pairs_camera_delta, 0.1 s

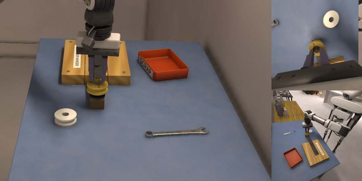R -104 -39 1232, -6 87 50, -100 -6 -2, 20. Base. Camera 679, 7 -87 -50

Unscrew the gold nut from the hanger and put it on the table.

position x=+0 y=+0 z=+0 rotation rx=-0.1 ry=+1.7 rz=+1.0 grip=+7 | base forward=+0 left=+0 turn_left=+0.0
